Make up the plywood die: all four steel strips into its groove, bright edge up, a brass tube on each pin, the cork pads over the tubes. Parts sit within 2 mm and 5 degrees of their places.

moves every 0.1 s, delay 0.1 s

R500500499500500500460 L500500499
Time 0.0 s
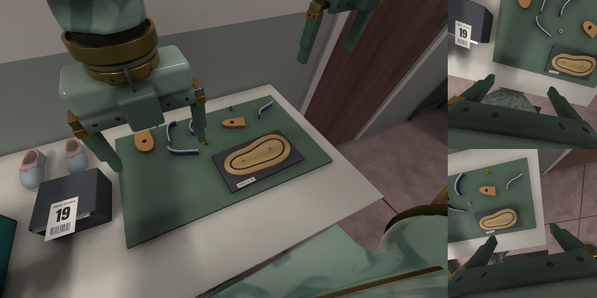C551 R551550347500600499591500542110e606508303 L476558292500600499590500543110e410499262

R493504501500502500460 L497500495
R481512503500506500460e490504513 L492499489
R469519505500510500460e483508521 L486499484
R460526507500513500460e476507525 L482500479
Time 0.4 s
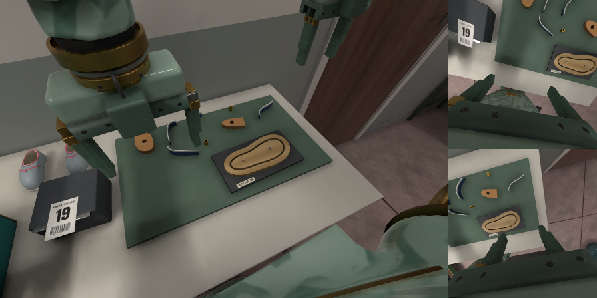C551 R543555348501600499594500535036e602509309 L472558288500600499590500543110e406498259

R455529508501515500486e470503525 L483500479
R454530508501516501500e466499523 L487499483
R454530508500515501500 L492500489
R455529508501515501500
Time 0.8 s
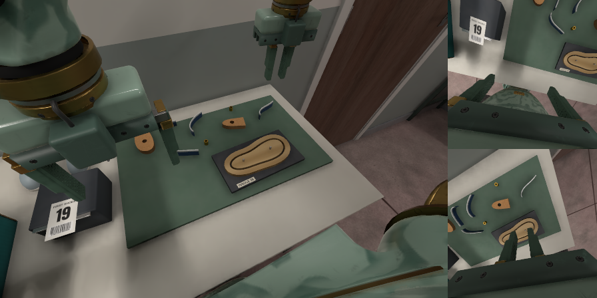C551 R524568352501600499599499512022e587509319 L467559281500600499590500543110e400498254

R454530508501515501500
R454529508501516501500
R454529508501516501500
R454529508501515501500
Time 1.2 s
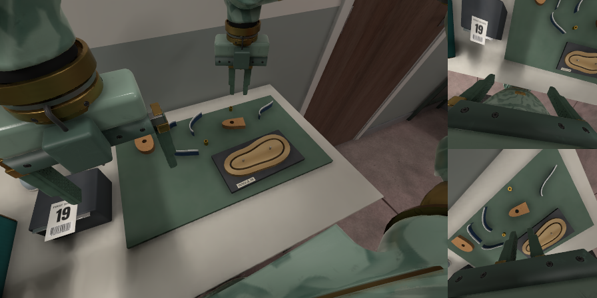C551 R504581356501600499599499489022e568511327 L466559281500600499590501543110e400498254

R455529508501515501500
R455529508501515501500e455522509 Le501500500
R457529508501515501500
R460528508501514501500
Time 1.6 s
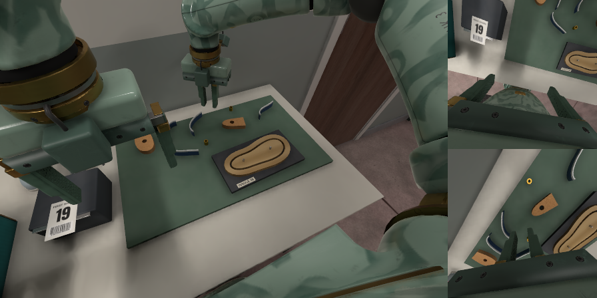C551 R485594360501600499594499467022e548519331 L467558281500600499590501543110e400498253

R467526506501511501500 L500499499
R477523504501507501500
R487516502501504501500
R495506501
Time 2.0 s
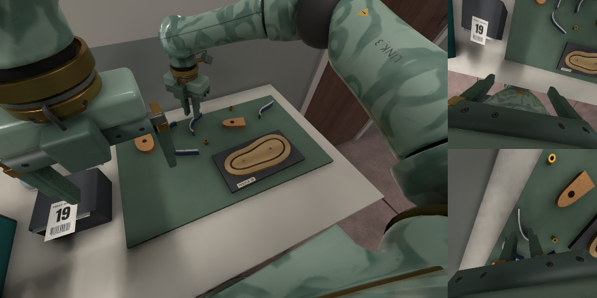C551 R475604362500600499590499456022e536527330 L466558281500600499590501543110e400498253

hold
hold
hold
hold
R502503502501499500500
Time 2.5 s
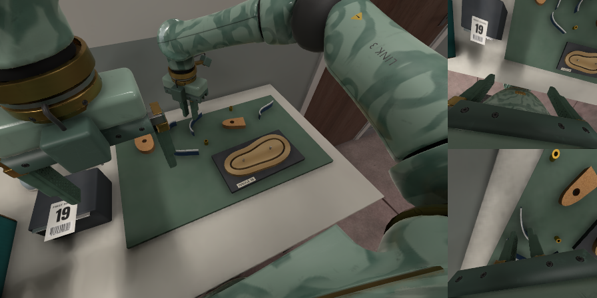C551 R474604362500600500590500456022e535527330 L466558281500600499590501543110e400498253

R504506503501498500500
R503510502
R501511500
R500509499
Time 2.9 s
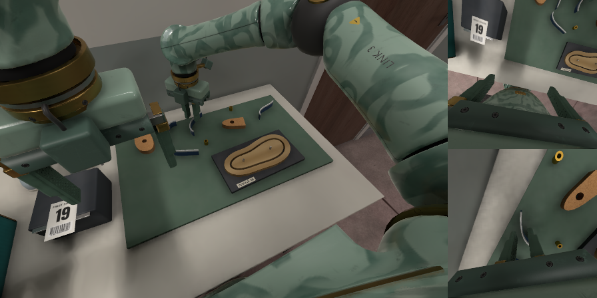C551 R475608363500600500591500457022e536529331 L466558281500600499590501543110e400498253

R500506499
hold
hold
R500499500500500500478
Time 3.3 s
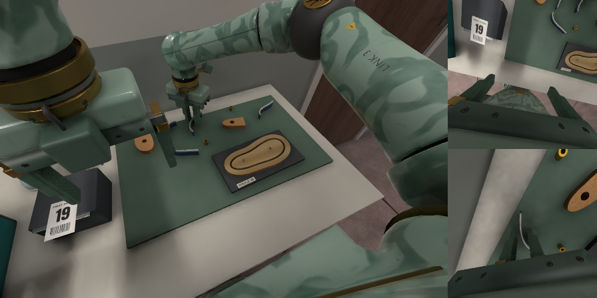C551 R475610363500600500590500457022e535530331 L466558281500600499590501543110e400498253

hold
hold
hold
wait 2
R501485499500499500500
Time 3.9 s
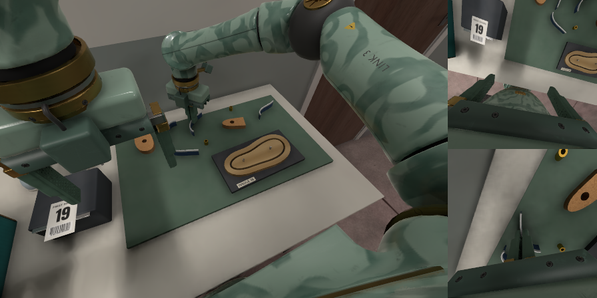C551 R475610363500600500590500457003e535530331 L466558281500600499590501543110e400498253

R504471498500496500500
R513469492500485500500
R523475485500472499500
R529485482500465499500
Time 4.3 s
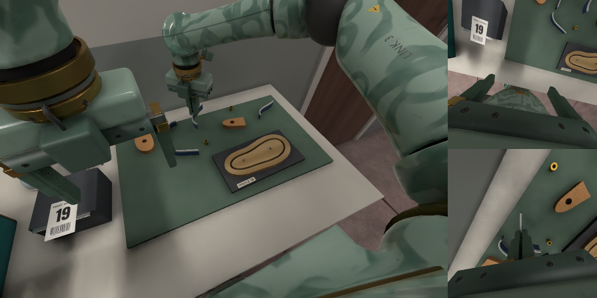C551 R481599360500600501598500479003e544523331 L466558281500600499590500543110e400498253

R531495481499464499500
R531499482499463499500e536502501
R530500482499463499500e534502499
R530500481500463499500
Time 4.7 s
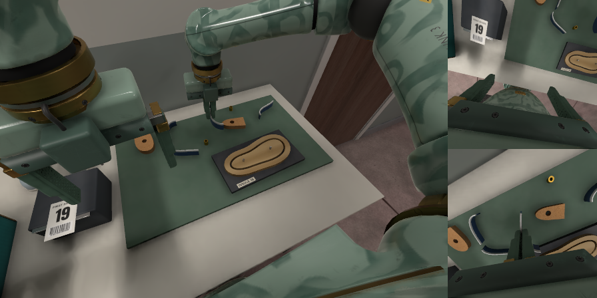C551 R493597352500600501594500533003e560523332 L466558281500600499590500543110e400498253

R531500480500463499500
R531501481499463499500
R530500482499463499500
R530500482499463499500
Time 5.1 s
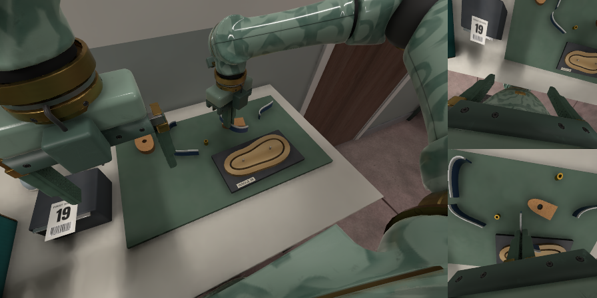C551 R506597343500600501562500578003e575527329 L466559281500600499590500543110e400498253

R530500481500463500500
R530500481500463500500
R530500481499463499500
R530500482499464499500
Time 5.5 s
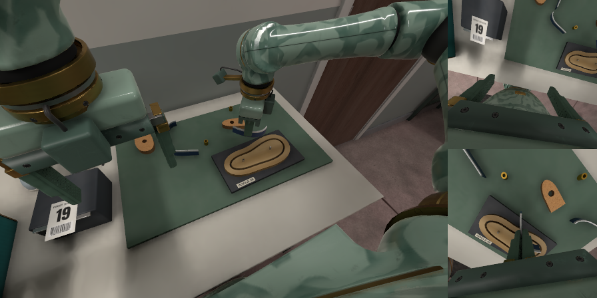C551 R519597335500600500511500599003e589531324 L466559281500600499590500543110e399498254

R530500482500464499500
R529501482500465499500
R527502483500467499500
R522506486499473500500
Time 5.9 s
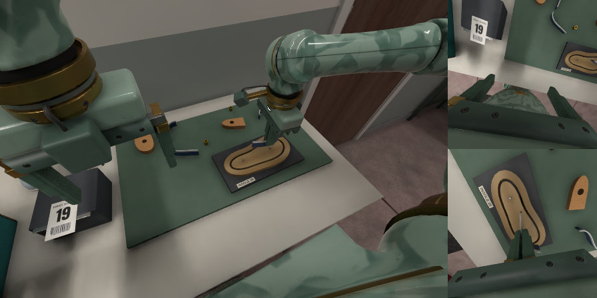C551 R532598328500600500459500591003e602535316 L466559281500600499590500543110e399498254

R515508490499481500500
R508506495500490500500
hold
hold
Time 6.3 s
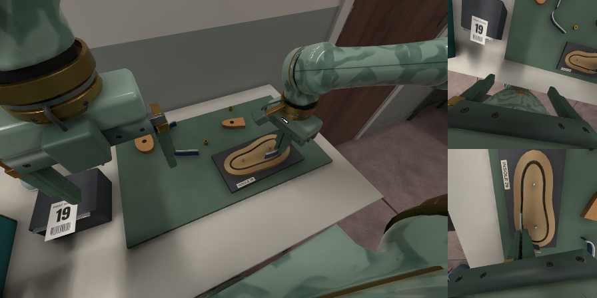C551 R536600325500600500443500582003e606537313 L466559281500600499590501543110e400498254

hold
R501502500
R502504501
R502505501
R501506501500500499500
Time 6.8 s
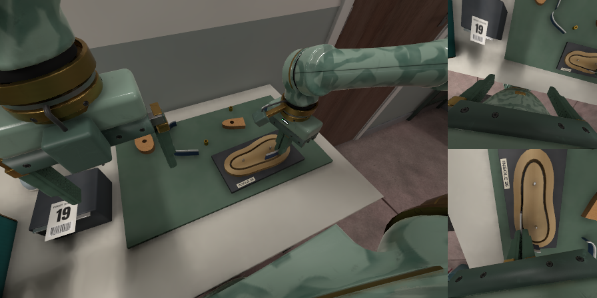C551 R536602325500600500444500583003e606538313 L466559281500600499590501543110e400498254

R500507500
R500508500
R500509500
R500509499
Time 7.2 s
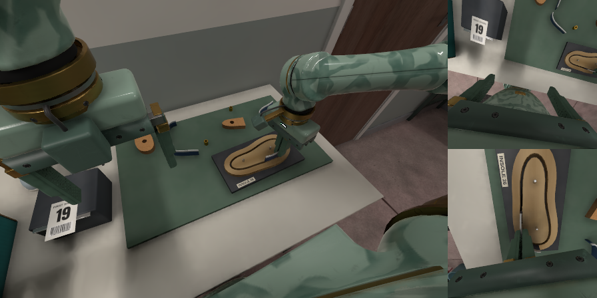C551 R536605326501600499444501583003e606539313 L466559281500600499590501543110e400498254

hold
hold
hold
R500501500500500500510
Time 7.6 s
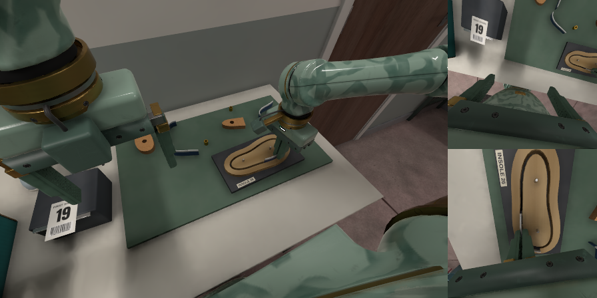C551 R536607326501600500444501583003e606539313 L466559281500600499590501543110e400498254

hold
hold
hold
R500492501
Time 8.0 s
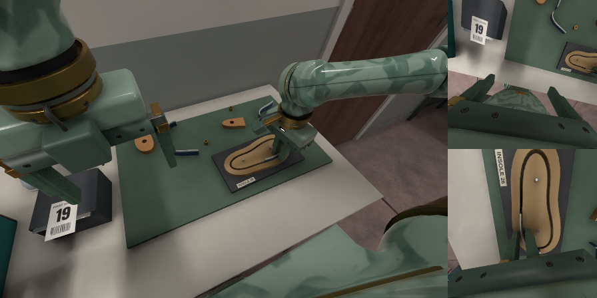C551 R536607326501600500444501583013e606539313 L466559281500600499590501543110e400498254

R500481505
R500478519
R499484538500499500500e491491507
R498491550500498500509e487493511
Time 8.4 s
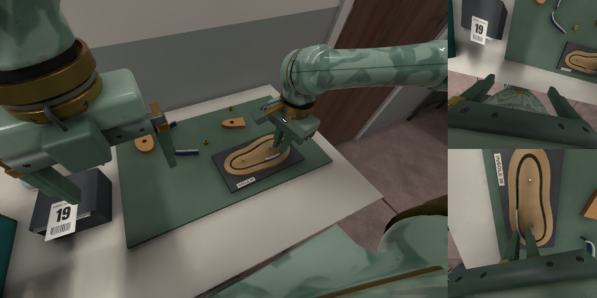C551 R536600332501600500443501582013e604536315 L466559281500600499590501543110e400498254

R498496554e484498513
R498499555501499500500e481500514
R498499555501498501500e479498514
R499501553e478501514
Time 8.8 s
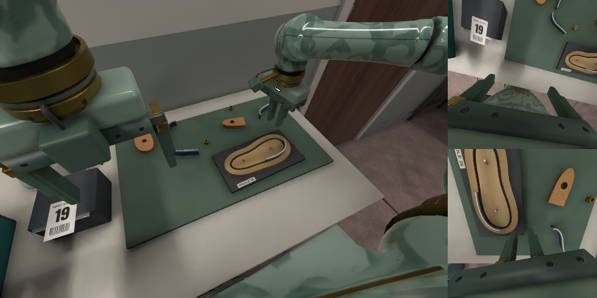C551 R536599355500600499442501581022e596535321 L466558281500600499590501543110e400498253

R499504550501499500500
R499508542501499500500
R499512531502499500500
R500512518
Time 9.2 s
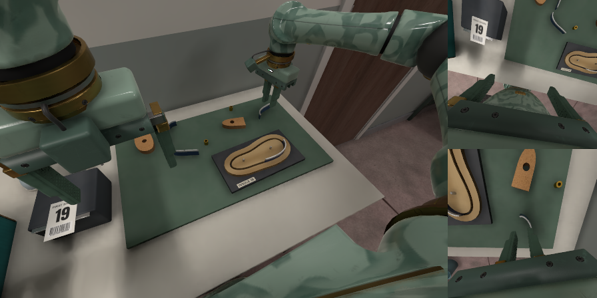C551 R536601375500600499440501580022e586537326 L466558281500600499590501543110e400498253

R500506507501499500500
hold
R500500499
hold
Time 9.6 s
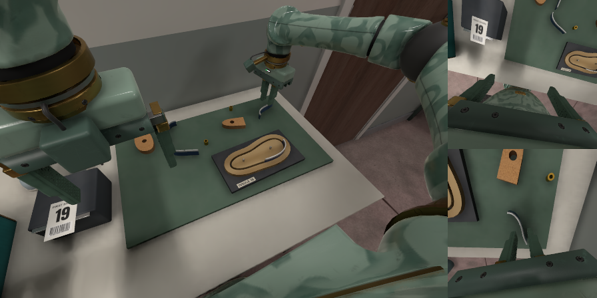C551 R536603378500600500439500580022e585538327 L466558281500600499590501543110e400498253

hold
R502504500500501500500
R503508501
R503511501500501500500
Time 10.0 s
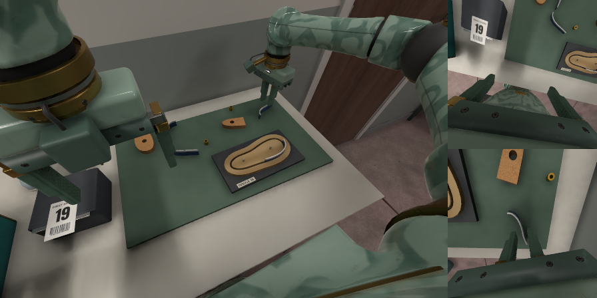C551 R536605378500600500440500580022e585539327 L466558281500600499590501543110e400498253

R501512500
R500509500
R500505500
R500502500
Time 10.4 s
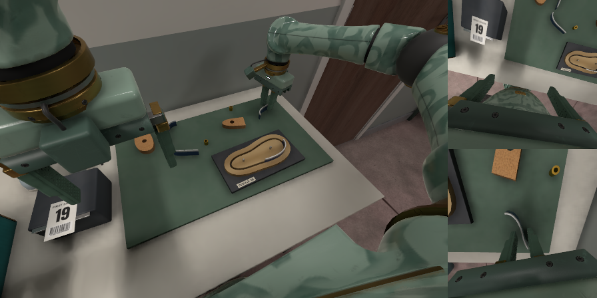C551 R537609379500600500440500580022e585541327 L466558281500600499590501543110e400498253

hold
hold
R500499499500500500478
hold
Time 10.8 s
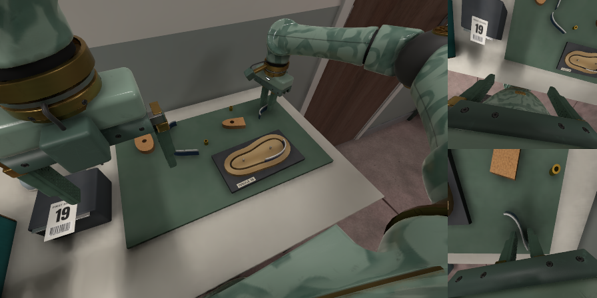C551 R537610379500600500440500580011e585541327 L466558281500600499590501543110e400498253

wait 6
R500499499
hold
hold
R500487499
R499474496
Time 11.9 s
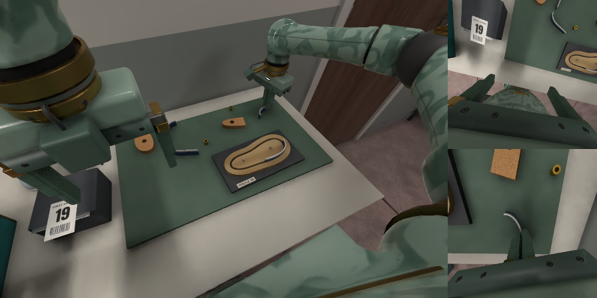C551 R537609378500600500440500580003e585540327 L466558281500600499590501543110e400498253

R493470483500502500500
R487474469500504500500
R482483460500505500500
R480492455499505500500e506489496
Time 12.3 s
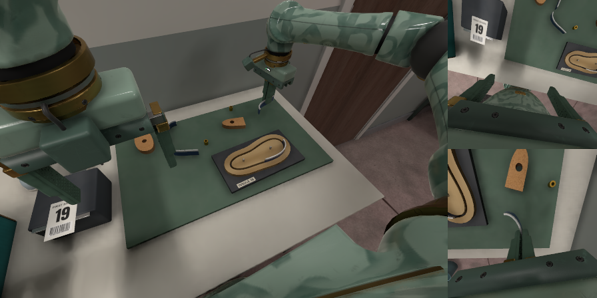C551 R533598370500600501444499583003e589535325 L466558281500600499590501543110e400498253

R479497453499505500500
R480499452499506500500
R480500452499506500500
R479500453499505500500
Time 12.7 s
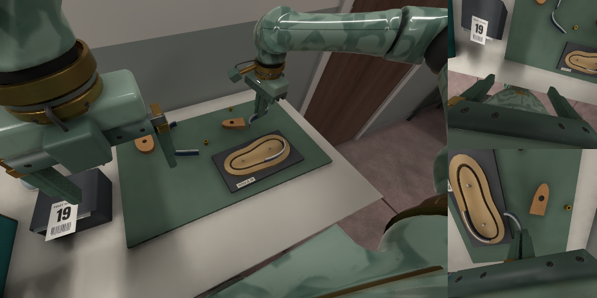C551 R523597350500600501451499587003e590533324 L466559281500600499590501543110e400498254

R480500455499505500500
R482502459499505500500
R486506467499504500500
R489508476499503500500
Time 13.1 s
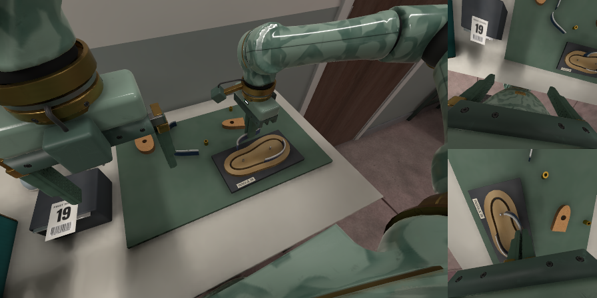C551 R515598332500600501457499590003e585531326 L466559281500600499590501543110e400498254

R494506487
hold
hold
hold
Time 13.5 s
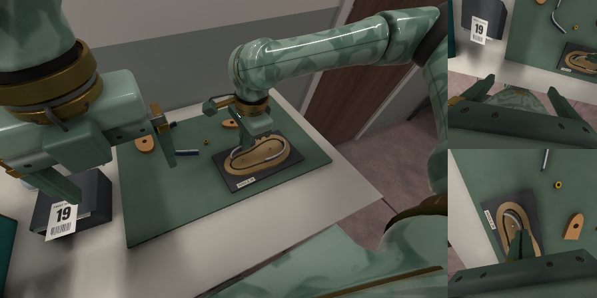C551 R513600328500600500459500591003e583532327 L466559281500600499590501543110e400498254

R500506500
R500512500
R501512500
R501510500
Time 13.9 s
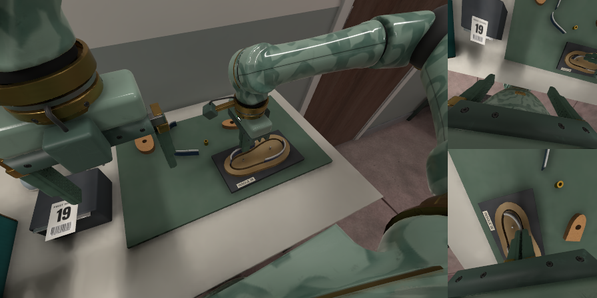C551 R513603328500600500459500591003e583534327 L466559281500600499590501543110e400498254

R500509500
R500508500
R500505499500499500500
hold
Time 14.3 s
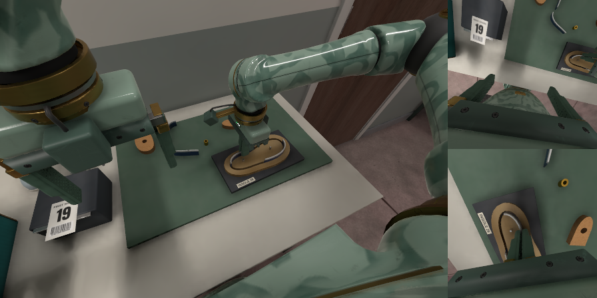C551 R513607328500600500459500591003e583536328 L466559281500600499590501543110e400498254

hold
R501500500500500500510
hold
hold
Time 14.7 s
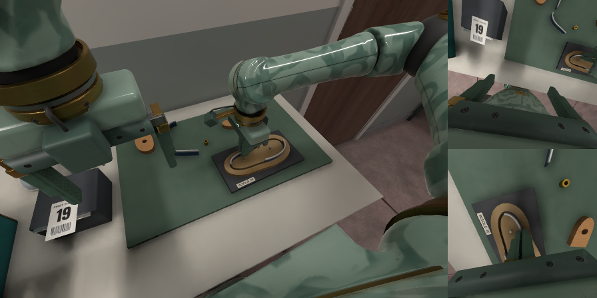C551 R513607328500600500459500591013e583536328 L466559281500600499590501543110e400498254

hold
R497493499500501500500
R493481499500502500500
R481477500500505500500
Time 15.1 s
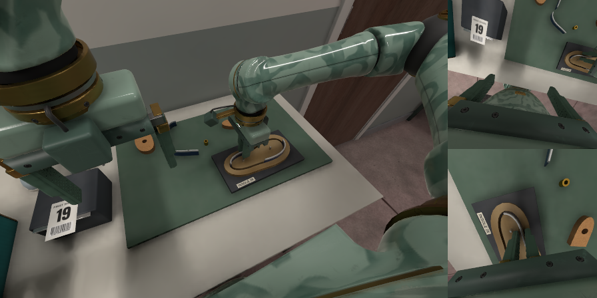C551 R512605328500600500460500591013e582534328 L466559281500600499590501543110e399498254

R462484501500509500500
R448492502500512500510
R444497502500514500500e442489509
R446500501500514500500
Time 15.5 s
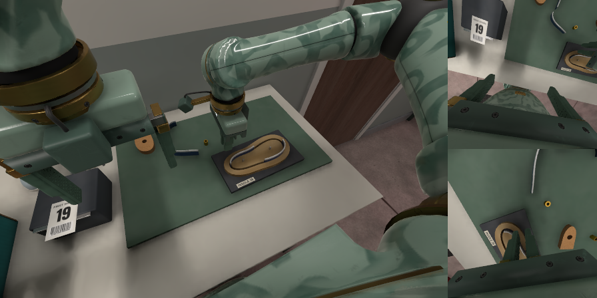C551 R495599329500600499473501596023e562529332 L466559281500600499590501543110e400498254

R449503501501513501500
R457507501501510501500
R469513501500507501500
R482513501500505501500
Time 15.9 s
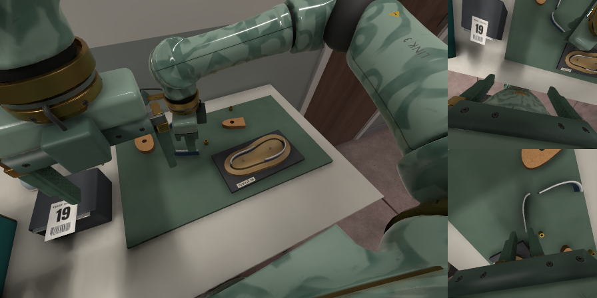C551 R475601330501600500490500600023e543529332 L466558281500600499590501543110e400498254

hold
hold
hold
R500500499
